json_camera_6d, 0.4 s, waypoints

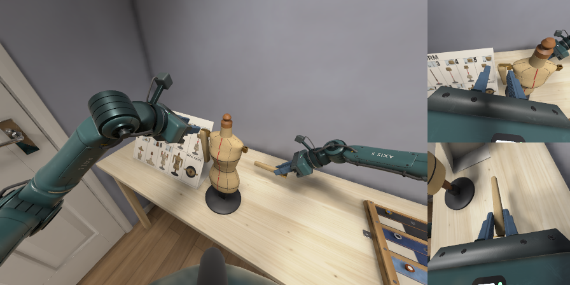R 268 115 618, -62 41 67, 52 -42 74, 21. L -67 -50 431, 45 -2 89, 73 58 -36, 36. Base. Camera 558, 0 -80 -60
{"right": {"position": [0.268, 0.115, 0.618], "rotation": [-0.586, -0.809, -0.050, 0.518, -0.421, 0.744], "gripper": 0.021}, "left": {"position": [-0.067, -0.050, 0.431], "rotation": [0.507, -0.814, -0.282, 0.732, 0.580, -0.358], "gripper": 0.036}, "base": [0.000, 0.000, 0.000]}

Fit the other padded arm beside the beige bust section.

{"right": {"position": [0.220, 0.053, 0.578], "rotation": [-0.457, -0.864, 0.214, 0.626, -0.141, 0.767], "gripper": 0.014}, "left": {"position": [-0.076, -0.102, 0.389], "rotation": [0.627, -0.657, -0.418, 0.651, 0.737, -0.184], "gripper": 0.041}, "base": [0.000, 0.000, 0.000]}
